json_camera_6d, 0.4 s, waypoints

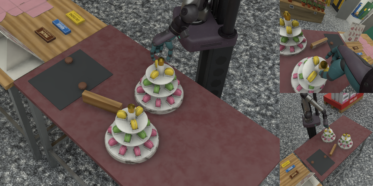R 93 -156 1709, 1 77 63, -100 3 -3, 30, tips 15 15 124, 16 78 126, 7 44 69, -10 41 61, -21 39 55. Base. Camera 1439, 1 -66 -75
{"arm": {"position": [0.093, -0.156, 1.709], "rotation": [0.042, 0.633, -0.773, -0.999, 0.031, -0.029], "gripper": 0.030, "thumb": [0.015, 0.015, 0.124], "index": [0.016, 0.078, 0.126], "middle": [0.007, 0.044, 0.069], "ring": [-0.010, 0.041, 0.061], "little": [-0.021, 0.039, 0.055]}, "base": [0.000, 0.000, 0.000]}

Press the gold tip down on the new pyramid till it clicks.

{"arm": {"position": [0.096, -0.176, 1.687], "rotation": [0.067, 0.683, -0.727, -0.968, -0.133, -0.215], "gripper": 0.031, "thumb": [0.015, 0.015, 0.124], "index": [0.015, 0.077, 0.126], "middle": [0.006, 0.044, 0.074], "ring": [-0.010, 0.040, 0.066], "little": [-0.021, 0.039, 0.060]}, "base": [0.000, 0.000, 0.000]}
